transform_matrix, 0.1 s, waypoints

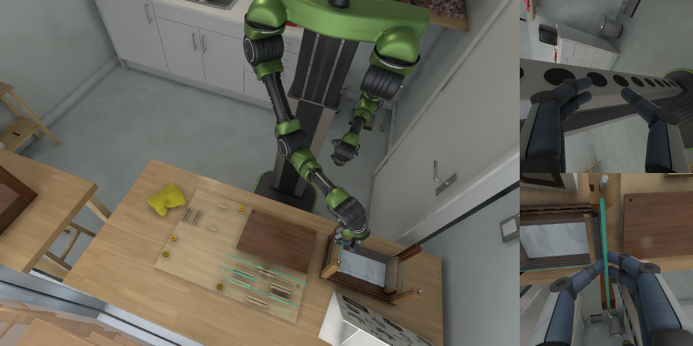R 519 294 1040, 2 -9 -100, 5 -99 9, 0, tips 0 -9 145, 12 7 146, -12 6 146. L -12 189 952, -84 -21 -50, 42 33 -84, 41, tips 0 30 146, 12 -29 146, -12 -29 147. Base. Camera 982 58 2038, -53 -14 -83, -34 94 6
right matrix: 0.999 0.052 0.015 0.519 0.053 -0.994 -0.093 0.294 0.010 0.094 -0.996 1.040; gripper: 0.000; thumb: 0.000 -0.009 0.145; index: 0.012 0.007 0.146; middle: -0.012 0.006 0.146
left matrix: -0.339 0.424 -0.840 -0.012 0.922 0.327 -0.207 0.189 0.187 -0.845 -0.501 0.952; gripper: 0.041; thumb: 0.000 0.030 0.146; index: 0.012 -0.029 0.146; middle: -0.012 -0.029 0.147
base: 0.000 0.000 0.000

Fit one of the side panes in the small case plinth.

right matrix: 0.999 0.053 0.013 0.519 0.054 -0.994 -0.094 0.294 0.008 0.095 -0.995 1.034; thumb: 0.000 0.012 0.134; index: 0.012 -0.015 0.134; middle: -0.012 -0.014 0.134
left matrix: -0.334 0.430 -0.839 -0.012 0.925 0.322 -0.203 0.190 0.183 -0.844 -0.505 0.952; middle: -0.012 -0.028 0.146
